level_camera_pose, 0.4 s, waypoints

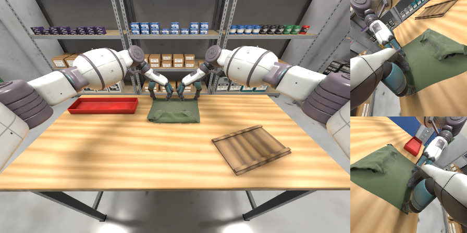R 84 409 622, 0 100 0, -100 0 0, 56, tips 21 20 153, 30 96 155, 6 96 154. L -85 409 623, 0 100 1, -100 0 0, 57, tips 21 -19 153, 30 -96 155, 6 -96 154. Base. Head 0 42. Camera 429, 0 67 74, 100 0 0
R521602406500600500400500500056t500500500i500500500m500500500 L479602406500600501400500500057t500500500i500500500m500500500 B500500500 E500500

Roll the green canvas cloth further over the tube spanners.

R521604406500600500400500500048t501506500i500494500m500495500 L479604406500600501400500500049t500495500i500505500m500505500
